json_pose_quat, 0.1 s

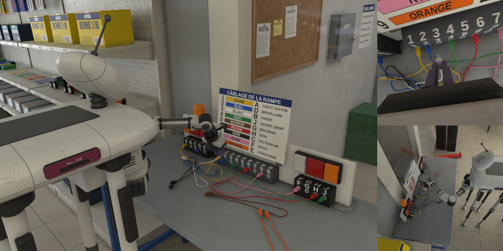R 805 77 108, 43 1 -90, 0 -100 -1, 12. Base. Camera -255 -865 800, 63 69 -35, 72 -69 -6
{"arm": {"position": [0.805, 0.077, 0.108], "rotation": [0.006, -0.975, 0.001, -0.221], "gripper": 0.012}, "base": [0.000, 0.000, 0.000]}

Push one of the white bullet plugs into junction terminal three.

{"arm": {"position": [0.821, 0.073, 0.076], "rotation": [0.003, -0.975, 0.012, -0.222], "gripper": 0.000}}
